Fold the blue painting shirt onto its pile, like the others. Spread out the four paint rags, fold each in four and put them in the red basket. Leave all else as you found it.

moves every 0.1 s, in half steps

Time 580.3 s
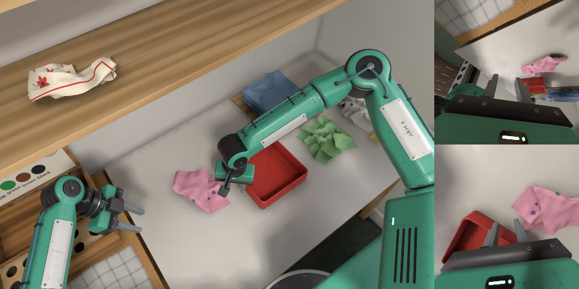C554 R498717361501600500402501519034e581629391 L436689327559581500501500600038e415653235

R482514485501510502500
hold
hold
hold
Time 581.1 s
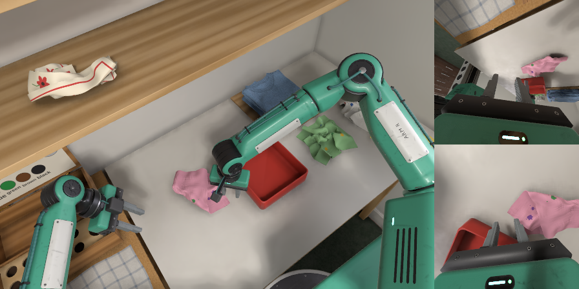C554 R495719359500600500403500523034e577630390 L436689327559581500501500600038e415653235

R487522495
R485528493500504500500
R488534494500504500500
R492536496501504502500
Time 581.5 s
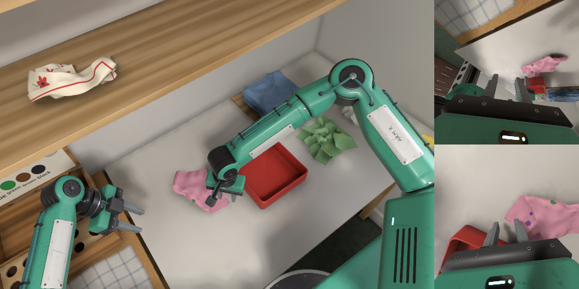C554 R492724358501600500403501526034e573633389 L436689327559581500501500600038e415653235

R499536498
R502534499
R502530499e492510499
R502520499500500500493
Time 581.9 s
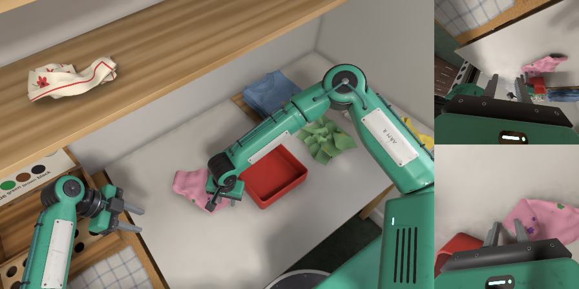C554 R492731358500600500404500527034e570637389 L436689327559581500501500600038e415653235

R500510500
R500504500500500500494
R501502502
R500502500498500501494
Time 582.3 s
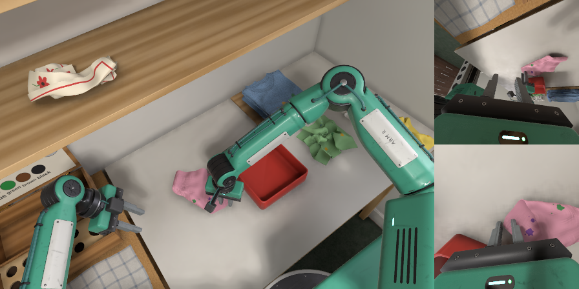C554 R491732358500600501404500527020e570637389 L436689327559581500501500600038e415653235

R498502501
R498502501500500500493
R498502501500500500493
R500500500500500500495
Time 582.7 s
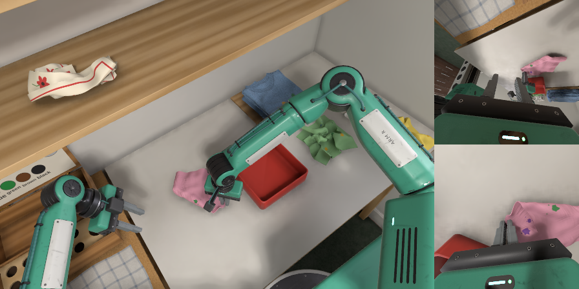C554 R490732358500600500404500527005e570638389 L436689327559581500501500600038e415653235

R500498500
hold
hold
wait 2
R503500500
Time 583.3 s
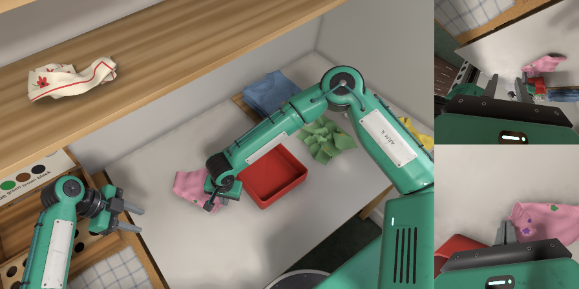C554 R490732358500600500404500527002e569638389 L436689327559581500501500600038e415653235

R506500501
hold
hold
hold
R496490501 L504500499502498499500
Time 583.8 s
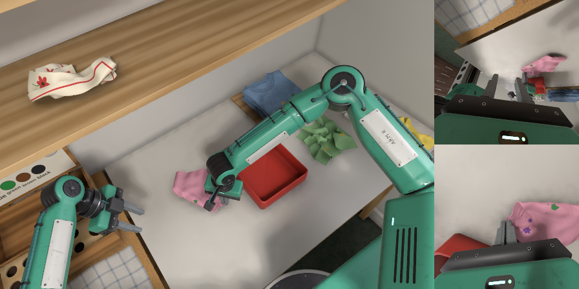C554 R490732358500600500404500527002e570638389 L436689327559581500501500600038e415653235

R490474503500498500500 L506498498502496496500
R483458504500494500500 L509496496501492492500
R482446505500494500500 L512496496502490489500
R482436505500494500500e499474488 L512496496504490488500
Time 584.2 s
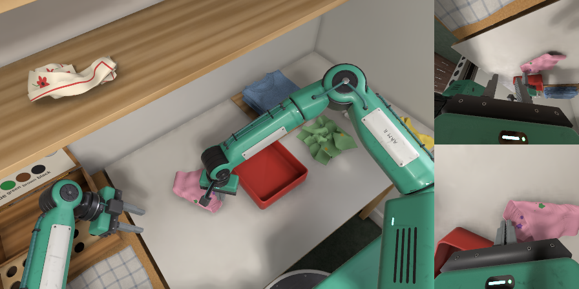C554 R487723359500600500403500524002e570635388 L437688326563578504496498600038e415655232

R486432505500492500500e501470487 L512494496504490488500
R494430502503486498500 L512494496504488488500
R500430500505478497500 L515494497502488486500
R504428499507474495500 L514494495502488486500
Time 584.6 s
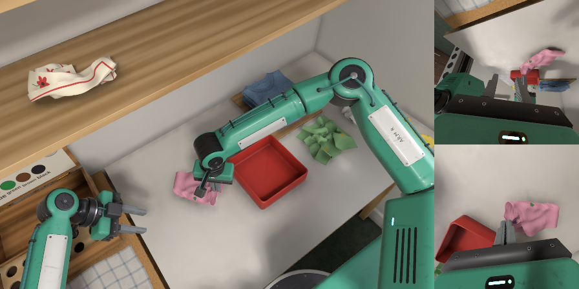C554 R485710360501600501401501516002e571629386 L439687326569572510489497599038e415657228

R509428499507472495500 L512494496505488487500
R511428495507470495500e505462482 L512494496505488487500
R511428495508470494500 L514494495504488488500
R511428495508470494500 L514494495502488486500
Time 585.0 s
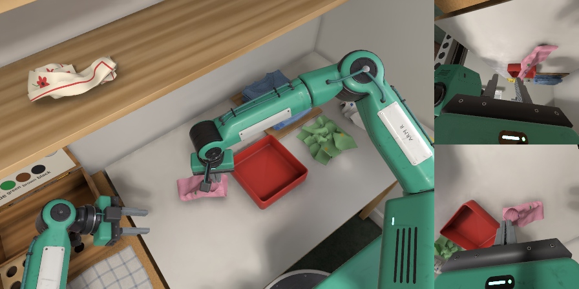C554 R486692359504600508400505493002e572621382 L441685325575563519478496598038e416659222

R514430495508470494500 L512494496502488486500
R514430495508472494500 L510494497504488488500
R514430495507472493500e505468479 L512492496505488487500
R514430495504470492500e504470478 L512494496505488487500
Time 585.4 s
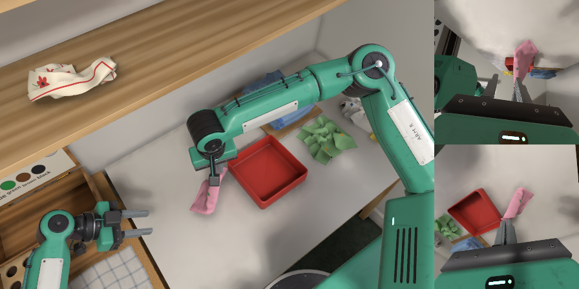C554 R488677359507599514405510472002e574614379 L443684324579555528469496595038e417661217

R515432494504470492500e502474479 L512494496504488488500
R517434496505472489500e501476480 L512494496502488486500
R518432495505472489500e498476480 L512492496504488485500
R518434495505472489500e501476480 L511494495505488487500
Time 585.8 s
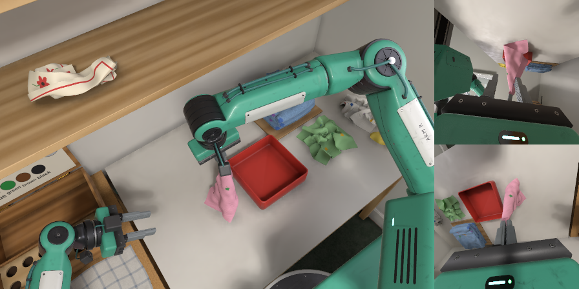C554 R491662358510598519414518453002e575609375 L445682324581546536461497592038e418663212

R521434495505470489500e502476479 L509494496504488488500
R522436497504472488500e504472475 L510494497504490488500
R522436497504472488500e511456460 L510494497504490488500
R524436495505472489500e517444448 L508496497501492492500
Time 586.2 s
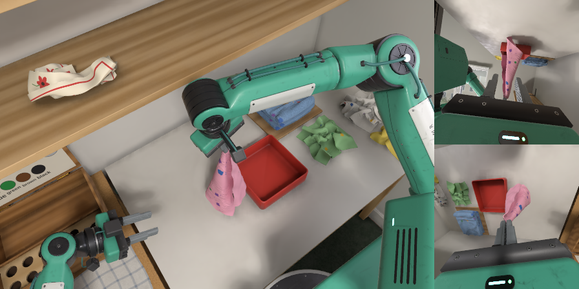C554 R495648357514596524428526436002e578602369 L447681323582537544453499588038e420665207

R525436494505472489500e520450452 L507498495501494494500
R525440494505472489500e518454453 L506498498
R523448498503476490500e514464461
R518458497503482493500e511474470
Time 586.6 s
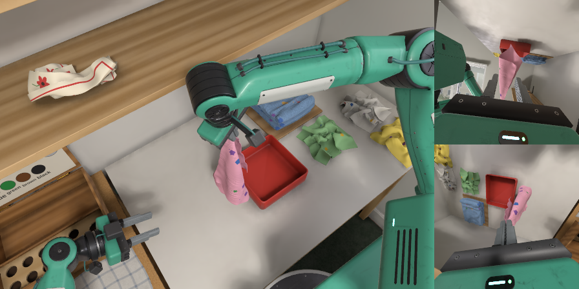C554 R499634356516594530444533424002e582591360 L448680323582535546451500587038e420665206

R513472498501486494500e507484478
R509486499
hold
hold
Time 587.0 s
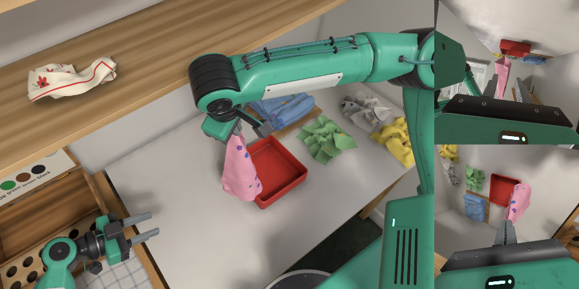C554 R501630356516594531450535421002e584589357 L448681323582535546451500587038e420665206

hold
hold
R503500498500494500500 L506502501502500499500
R504500499500490500500 L511502502
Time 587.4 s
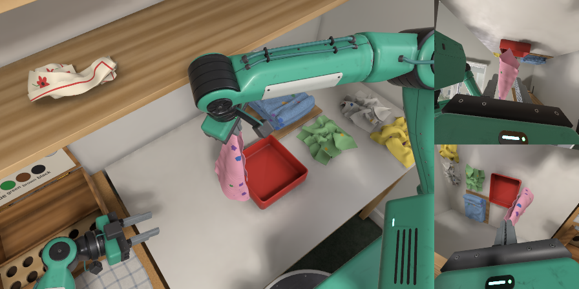C554 R501630356516594531451535420002e584589357 L448681323582534546451500587038e420665206

R504502499501486502500 L516504506
R503502500501482502500 L522504507502500499500
R503500500500478500500 L523504508
R503500500500476500500 L523504508500500497500
